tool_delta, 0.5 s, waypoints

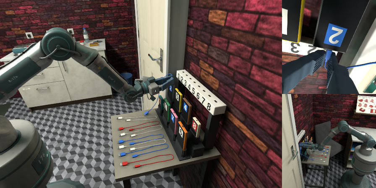R 143 395 787, 93 -11 36, -36 0 93, 9. Base. Camera 1360, -3 52 85, 100 6 0

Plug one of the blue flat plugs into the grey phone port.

R503499500501502501491 B500500500
